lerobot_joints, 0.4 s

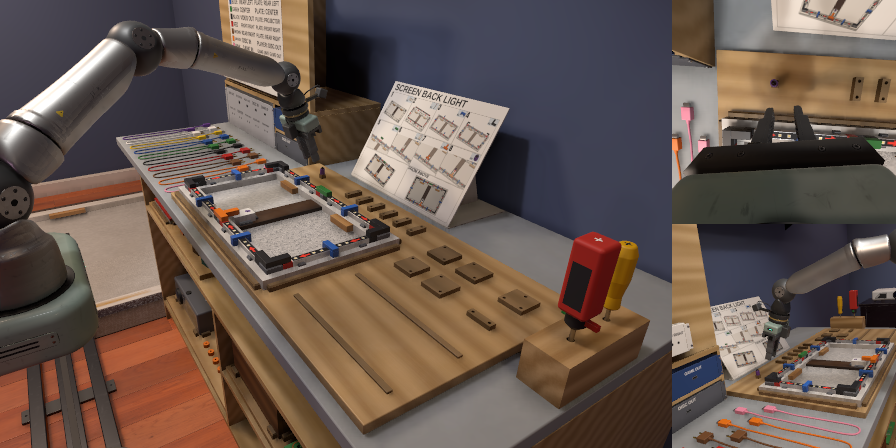R joints -38 57 -34 60 31 51 -2, 735 262 100, 32 4 -94, 15 -99 0, 28. Torso joints 453. Camera 133 -839 502, 47 76 -44, 85 -53 0
{"j1.pos": -38.1, "j2.pos": 57.3, "j3.pos": -34.2, "j4.pos": 60.3, "j5.pos": 30.6, "j6.pos": 51.1, "j7.pos": -1.9, "grip.pos": 25, "t1.pos": 452.7}

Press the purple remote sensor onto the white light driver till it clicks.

{"j1.pos": -31.3, "j2.pos": 70.0, "j3.pos": -32.9, "j4.pos": 35.6, "j5.pos": 30.3, "j6.pos": 61.2, "j7.pos": 3.0, "grip.pos": 25, "t1.pos": 452.8}
